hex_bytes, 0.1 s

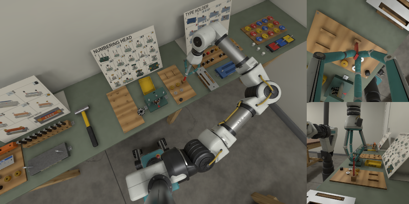R 222 739 481, 1 100 0, 48 0 -88, 1, tips 0 -11 199, 4 3 199, -4 3 199. Camera 868, 0 93 36, 100 0 0

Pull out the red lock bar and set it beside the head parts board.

805803808800800800F0B800800800800800800800800800
